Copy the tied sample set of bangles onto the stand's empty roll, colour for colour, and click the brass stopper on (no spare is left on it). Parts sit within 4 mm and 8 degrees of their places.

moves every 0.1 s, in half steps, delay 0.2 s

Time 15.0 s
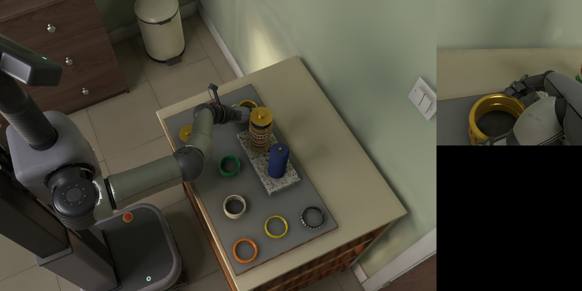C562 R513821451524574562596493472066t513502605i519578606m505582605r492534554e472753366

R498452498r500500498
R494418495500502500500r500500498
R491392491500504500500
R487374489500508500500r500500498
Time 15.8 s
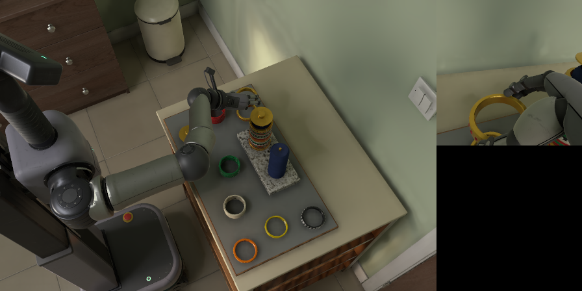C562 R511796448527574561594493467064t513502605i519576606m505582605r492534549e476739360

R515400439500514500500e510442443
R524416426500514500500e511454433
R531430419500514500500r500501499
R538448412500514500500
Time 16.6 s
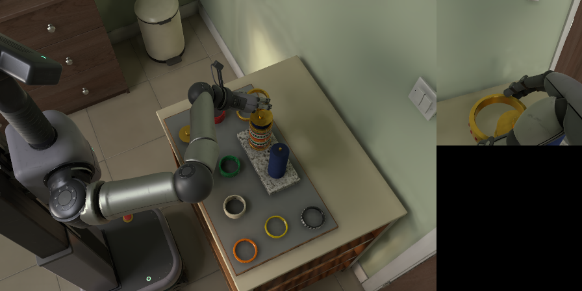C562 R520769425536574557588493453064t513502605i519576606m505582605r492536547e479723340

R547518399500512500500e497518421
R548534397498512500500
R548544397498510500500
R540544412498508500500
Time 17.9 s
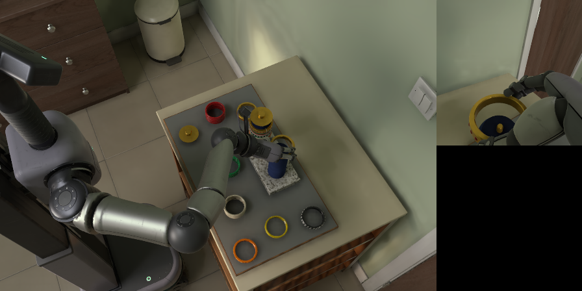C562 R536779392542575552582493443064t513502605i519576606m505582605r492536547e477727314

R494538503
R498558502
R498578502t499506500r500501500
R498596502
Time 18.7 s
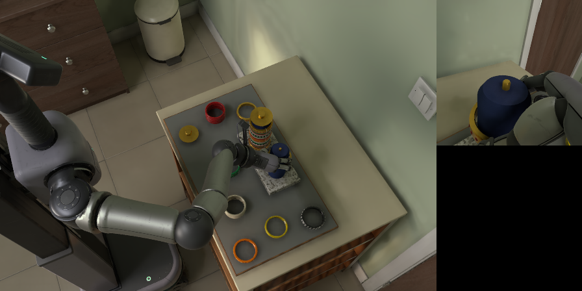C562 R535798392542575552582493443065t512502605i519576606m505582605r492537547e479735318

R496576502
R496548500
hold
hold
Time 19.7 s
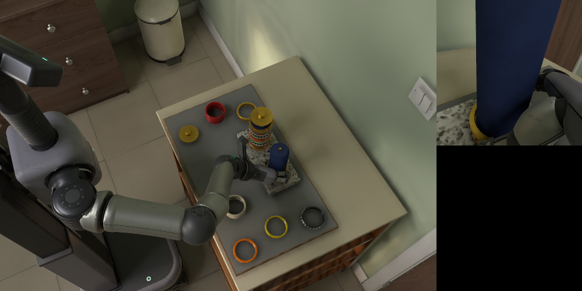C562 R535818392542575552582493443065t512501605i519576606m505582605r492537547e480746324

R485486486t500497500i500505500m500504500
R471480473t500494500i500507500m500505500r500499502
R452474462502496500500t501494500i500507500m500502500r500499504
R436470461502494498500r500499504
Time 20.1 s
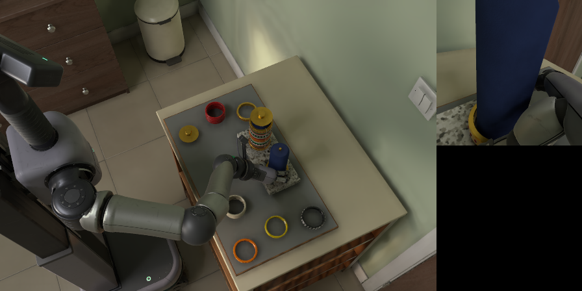C562 R534817392542575552582493443071t512498604i519579606m505585605r492537547e480746323

R424474474500490500500i500502500r500499505
R420478491500486500500r500499504e486496460
R418486517500482500500r500499504
R415494539500480500500
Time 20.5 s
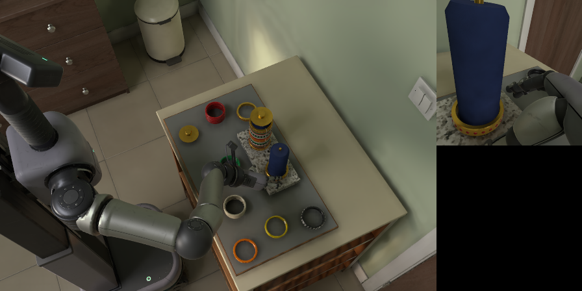C562 R525813385541574553584493446081t513492604i519584606m505587605r492535551e478742314

R415498563500476500500i500501500
R417498581500472500500
R425496598500468500500
R436494610500464500500
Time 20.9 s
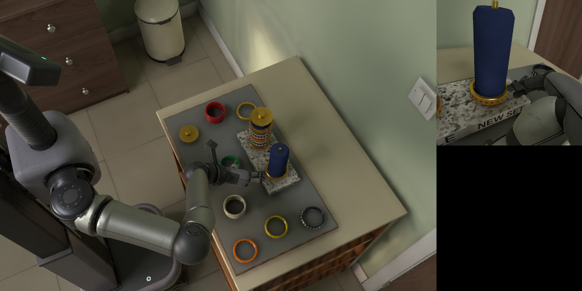C562 R511811390535574558589493455081t513492604i520586605m505587605r492534555e477743313

R443492618500464500500e512508574
R446492623500464500500
R446494625500468500500
R448494625500470500500
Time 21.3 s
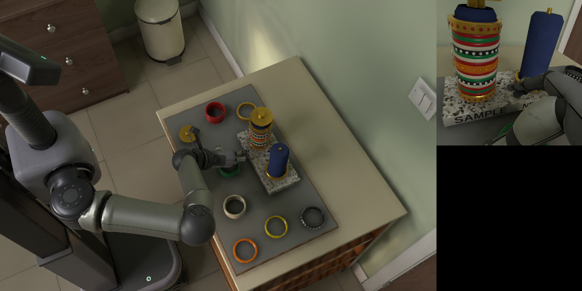C562 R499811408523574563596493473081t513492604i520587605m505587605r492534555e480743324

R450496625500474500500
R452500621502480500500
R462508602502488500500
R473512580e485522567
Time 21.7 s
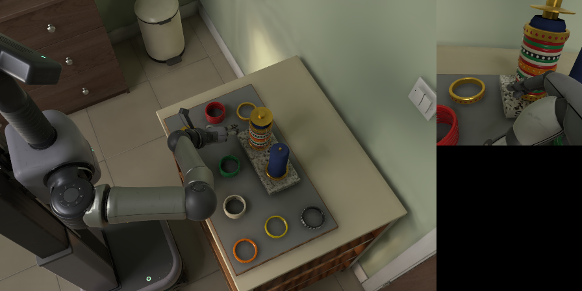C562 R490810429511574566599493491081t513492604i520587605m505587605r492534555e480744339

R485510547e490518537
hold
hold
hold
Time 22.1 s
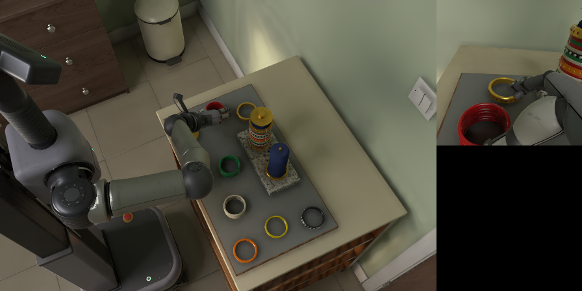C562 R485812444507574567600493496081t513492604i520587605m505587605r492534555e478747352

R501508508
R502518516498500500500
R502526522
R502526522
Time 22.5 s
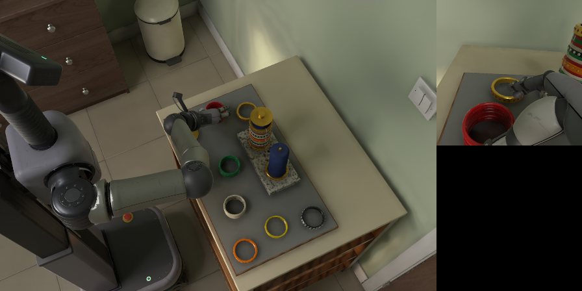C562 R485812445507574567600493496081t513492604i520587605m505587605r492534555e478748353

R500520516
hold
R500502502
hold
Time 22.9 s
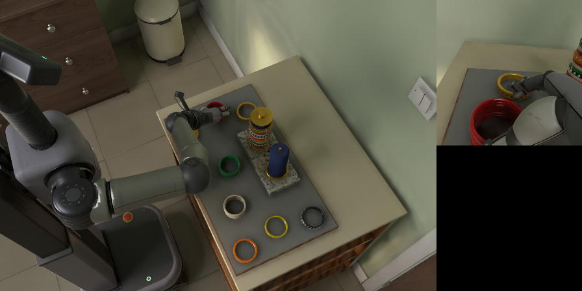C562 R486817448507574567600493496081t513492604i520587605m505587605r492534555e476751357

hold
Rt500506500i500493500m500491500
Ri500489500m500489500
Rt500506500m500495500
Rt500505500i500497500m500496500
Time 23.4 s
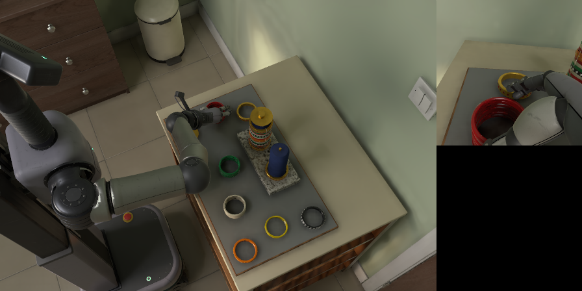C562 R486817449507574567600493496075t513495605i520582606m505583605r492534555e476751357

hold
Rt500507501i500498500m500495500r500500498
R498498500i500498500
R498496500r500500498
R500486496m500495500r500500498
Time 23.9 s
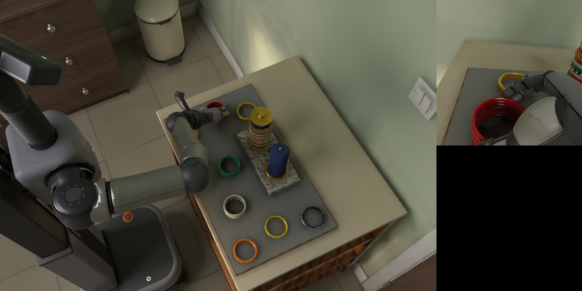C562 R486817449507574567600493496064t513501605i520575606m505578605r492534554e476751357

R503470488r500500498
R509450471500502498500r500500498
R516434445500506500500
R523426422500512500500r500501498e522450426
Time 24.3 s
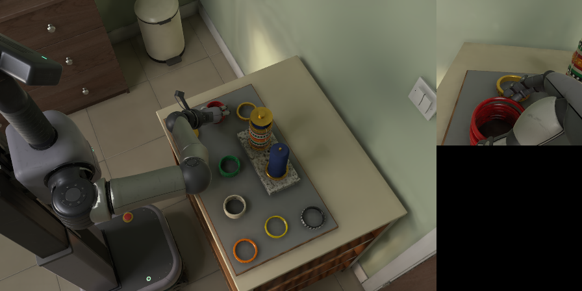C562 R486814447507574567600493496063t513501605i520575606m505578605r492534552e476750356

R529424403500518500500e520450410
R532428391500522500500e515452403
R535432385498526500500
R541434386498530500500
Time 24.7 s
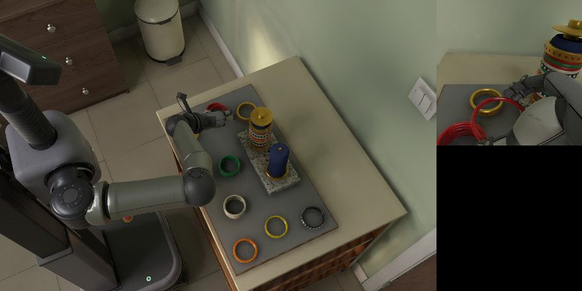C562 R491802434512574566599493489063t513501605i520575606m505578605r492535550e480742345

R546434390498532500500e495460403
R554436397500532500500e488470408
R559438408500530500500
R567442419500530500500
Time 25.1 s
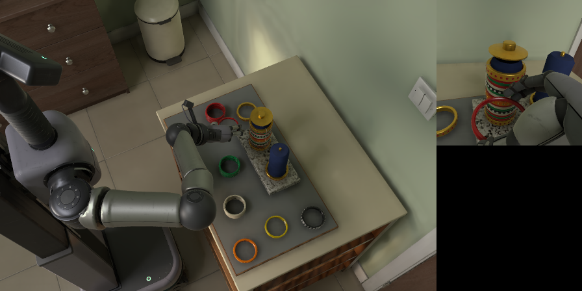C562 R498791415523575562596493472063t513501605i520575606m505578605r492535550e481734329

R576442434500528500500
R585448445500526500500
R590456454498524498500
R593472460498522498500
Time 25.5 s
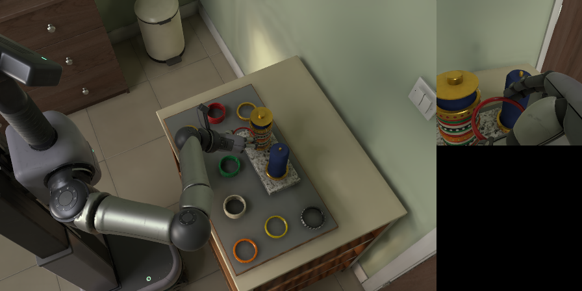C562 R511781401533574558590493457063t513501605i520575606m505578605r492535550e478729316

R592488466498518500500
R585504475500514500500
R572516484500510500500
R551520492
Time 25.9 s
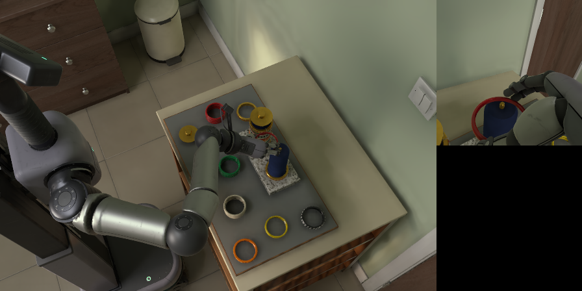C562 R527777394540575553584493446063t513501605i520575606m505578605r492535550e477727313

R528514497
hold
hold
hold
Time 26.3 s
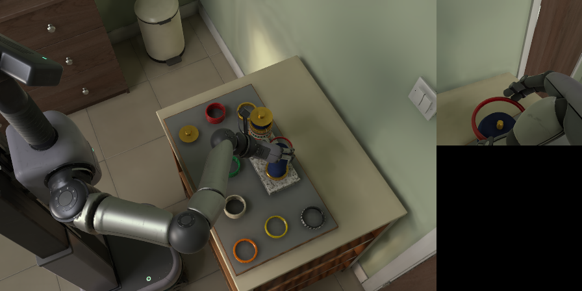C562 R535780392542575552582493443063t513501605i520575606m505578605r492535550e477728314

R496508500t498505500
R496520502
R496530502e504522502
R496536502
R498550502
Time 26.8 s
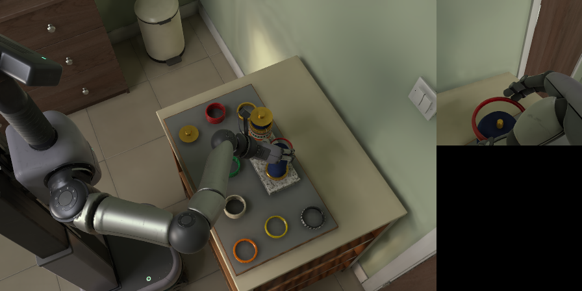C562 R535781392542575552582493443063t512501605i520575606m505578605r492535550e477729314

R498568502t501505500
R498586502
R498598502
R498602502
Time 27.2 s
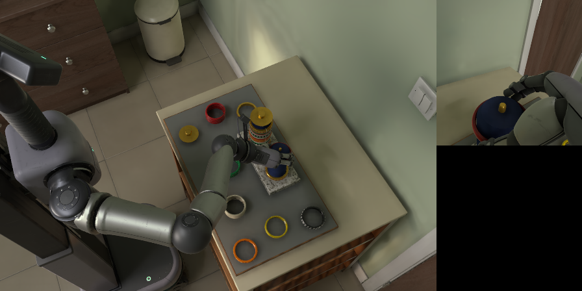C562 R535790392542575552582493443063t512501605i520575606m505578605r492535550e478733316

R498600502
R496588502
R496570500
R496544500
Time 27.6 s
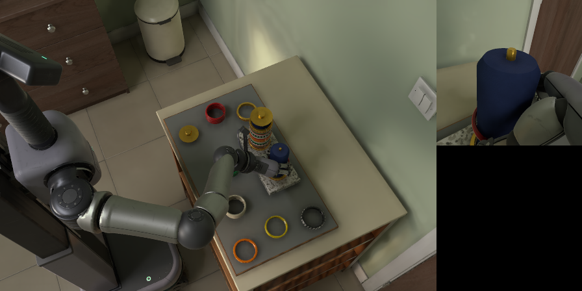C562 R535807392542575552582493443063t513501604i520575606m505578605r492535550e479741320

R498520500
hold
hold
hold
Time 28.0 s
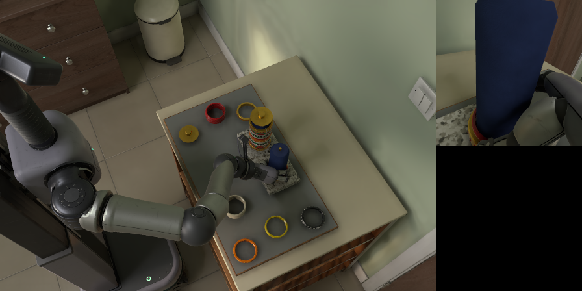C562 R535816392542575551582493443063t513501604i520575606m505578605r492535550e480745323

hold
hold
R500496502
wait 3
R498496502t500504501m500496500
Rt500501500m500499500
R498494502t500499500i500501500m500501500
R496492500t500498500i500503500m500502500e499506494
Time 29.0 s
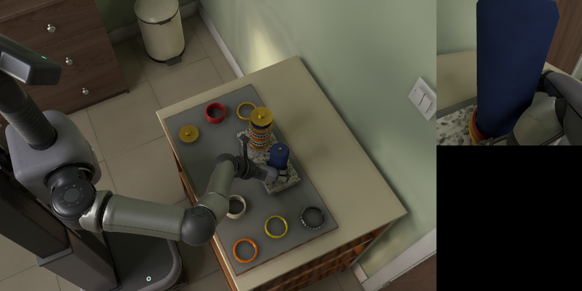C562 R535816392542575552582493443063t513501604i520575606m505578605r492535550e480745323

R485488488t500497500i500504500m500503500
R472484477t500496500i500505500m500505500
R455478467t500493500i500509500m500507500r500499503
R439474465500498500500m500505500r500499504
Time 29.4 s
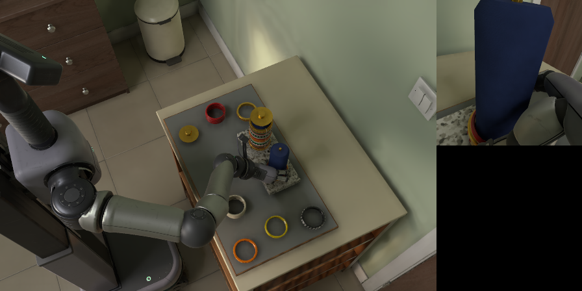C562 R534815391542575551582493443069t512498604i520578606m505581605r492535550e479746322

R427476472500496500500r500499504
R416478481r500499503
R402482493500494500500
R389486500500492500500r500500502
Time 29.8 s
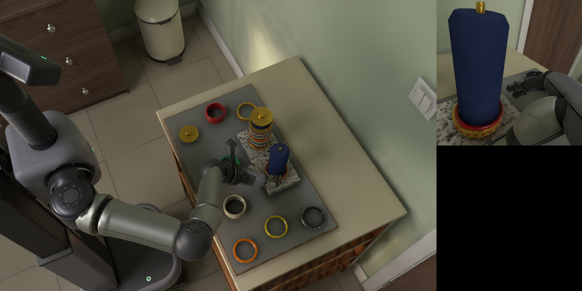C562 R525811386542575552583493444081t512492604i520585606m505586605r492534553e478743314

R390492512502492500500e497512494
R399498521502494500500
R414512533
R429522540500496500500
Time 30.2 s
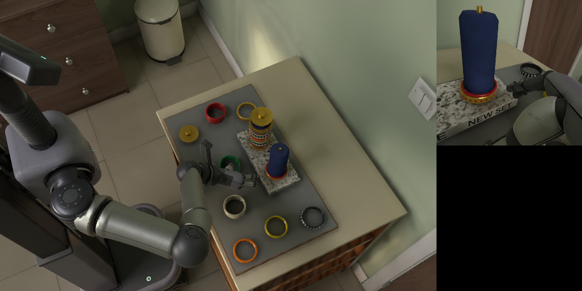C562 R507809386540574554585493448081t512492604i520585606m505586605r492534556e477742310

R451530541
R472530535
R489522523
hold
